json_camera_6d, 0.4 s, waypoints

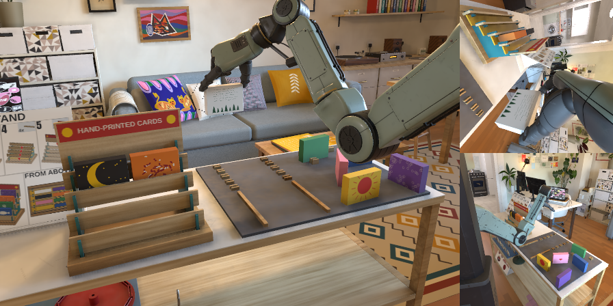R -17 -188 992, -22 45 87, -93 16 -32, 71, tips 19 -5 149, 19 117 150, 8 53 76, -13 51 68. Base. Camera 469, -4 -94 -35
{"arm": {"position": [-0.017, -0.188, 0.992], "rotation": [0.281, 0.880, -0.382, -0.934, 0.159, -0.321], "gripper": 0.071, "thumb": [0.019, -0.005, 0.149], "index": [0.019, 0.117, 0.150], "middle": [0.008, 0.053, 0.076], "ring": [-0.013, 0.051, 0.068]}, "base": [0.000, 0.000, 0.000]}

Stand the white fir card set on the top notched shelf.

{"arm": {"position": [-0.091, -0.191, 0.926], "rotation": [0.283, 0.880, -0.382, -0.932, 0.159, -0.325], "gripper": 0.056, "thumb": [0.018, 0.023, 0.152], "index": [0.020, 0.089, 0.153], "middle": [0.008, 0.054, 0.075], "ring": [-0.014, 0.052, 0.067]}, "base": [0.000, 0.000, -0.001]}
